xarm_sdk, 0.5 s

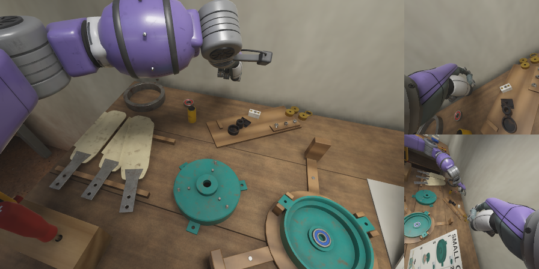R 460 -330 394, 0 0 -100, 61 79 1, 0, tips 33 78 94, 28 106 124, 6 40 64, -10 38 58. L 631 83 115, 9 0 -100, -99 -4 -9, 0, tips 33 -78 94, 29 -110 122, 6 -40 64, -10 -38 59. Base. Head 17 49. Camera 183 23 428, 63 19 -75, 29 -96 0
right.set_servo_cartesian([460.4, -330.4, 394.4, 179.7, 0.1, 142.4])
right.set_gripper_position(0)
right.move_thumb(32.8, 77.9, 94.4)
right.move_index(28.4, 106.4, 124.0)
right.move_middle(5.5, 40.1, 64.1)
right.move_ring(-9.9, 37.5, 58.4)
left.set_servo_cartesian([631.2, 82.7, 115.5, -174.7, -0.2, -87.9])
left.set_gripper_position(0)
left.move_thumb(32.8, -78.5, 94.2)
left.move_index(28.9, -110.1, 121.5)
left.move_middle(5.8, -40.3, 63.7)
left.move_ring(-10.2, -37.7, 58.9)
base.move(0.0, 0.0, 0.0)
head.move(17.1, 48.7)

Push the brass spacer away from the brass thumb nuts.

right.set_servo_cartesian([460.4, -330.3, 394.4, 179.6, 0.1, 142.4])
right.move_thumb(32.8, 78.1, 95.0)
right.move_index(29.0, 109.6, 121.4)
right.move_middle(5.5, 40.1, 64.0)
right.move_ring(-9.9, 37.5, 58.3)
left.set_servo_cartesian([637.7, -41.3, 86.4, -173.1, 0.1, -97.5])
left.move_thumb(32.8, -78.4, 94.2)
left.move_index(29.3, -110.9, 120.8)
left.move_middle(5.7, -40.4, 63.6)
left.move_ring(-10.2, -37.7, 58.8)
base.move(0.0, 0.2, 0.0)
